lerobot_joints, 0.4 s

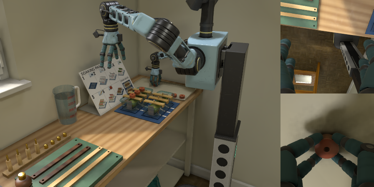R joints 57 51 -74 46 -98 68 -91, 513 -496 22, 0 -1 -100, -10 -100 1, 13, tips 19 -14 129, 19 15 129, -19 14 129, -19 -16 130. L joints -4 125 26 104 129 -99 117, 385 339 465, 0 0 -100, 0 -100 0, 112, tips 19 66 131, 19 -66 131, -19 -66 131, -19 66 131. Torso joints 829. Base. Camera -217 1338 824, 39 -83 -41, -91 -42 -2
{"right_j1.pos": 56.6, "right_j2.pos": 51.4, "right_j3.pos": -73.8, "right_j4.pos": 46.1, "right_j5.pos": -98.1, "right_j6.pos": 68.2, "right_j7.pos": -91.0, "right_grip.pos": 12, "right_thumb_x.pos": 19.3, "right_thumb_y.pos": -14.4, "right_thumb_z.pos": 128.6, "right_index_x.pos": 18.6, "right_index_y.pos": 15.1, "right_index_z.pos": 129.3, "right_middle_x.pos": -18.6, "right_middle_y.pos": 14.1, "right_middle_z.pos": 129.4, "right_ring_x.pos": -18.6, "right_ring_y.pos": -16.5, "right_ring_z.pos": 129.7, "left_j1.pos": -3.7, "left_j2.pos": 124.7, "left_j3.pos": 26.2, "left_j4.pos": 104.2, "left_j5.pos": 129.3, "left_j6.pos": -98.9, "left_j7.pos": 116.8, "left_grip.pos": 100, "left_thumb_x.pos": 18.6, "left_thumb_y.pos": 66.1, "left_thumb_z.pos": 131.0, "left_index_x.pos": 18.6, "left_index_y.pos": -66.1, "left_index_z.pos": 131.0, "left_middle_x.pos": -18.6, "left_middle_y.pos": -66.1, "left_middle_z.pos": 131.0, "left_ring_x.pos": -18.6, "left_ring_y.pos": 66.1, "left_ring_z.pos": 131.0, "t1.pos": 829.1, "forward.pos": 0.0, "left.pos": 0.0, "turn_left.pos": 0.0}

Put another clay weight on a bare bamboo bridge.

{"right_j1.pos": 60.5, "right_j2.pos": 58.6, "right_j3.pos": -73.1, "right_j4.pos": 58.5, "right_j5.pos": -98.9, "right_j6.pos": 74.6, "right_j7.pos": -85.6, "right_grip.pos": 0, "right_thumb_x.pos": 18.4, "right_thumb_y.pos": -2.4, "right_thumb_z.pos": 123.5, "right_index_x.pos": 18.6, "right_index_y.pos": -9.3, "right_index_z.pos": 116.9, "right_middle_x.pos": -18.6, "right_middle_y.pos": -8.9, "right_middle_z.pos": 117.0, "right_ring_x.pos": -18.6, "right_ring_y.pos": 10.5, "right_ring_z.pos": 115.7, "left_j1.pos": -3.6, "left_j2.pos": 124.6, "left_j3.pos": 26.1, "left_j4.pos": 104.3, "left_j5.pos": 129.3, "left_j6.pos": -99.0, "left_j7.pos": 116.9, "left_grip.pos": 100, "left_thumb_x.pos": 18.6, "left_thumb_y.pos": 66.1, "left_thumb_z.pos": 131.0, "left_index_x.pos": 18.6, "left_index_y.pos": -66.1, "left_index_z.pos": 131.0, "left_middle_x.pos": -18.6, "left_middle_y.pos": -66.1, "left_middle_z.pos": 131.0, "left_ring_x.pos": -18.6, "left_ring_y.pos": 66.1, "left_ring_z.pos": 131.0, "t1.pos": 829.1, "forward.pos": 0.0, "left.pos": -0.1, "turn_left.pos": 0.0}
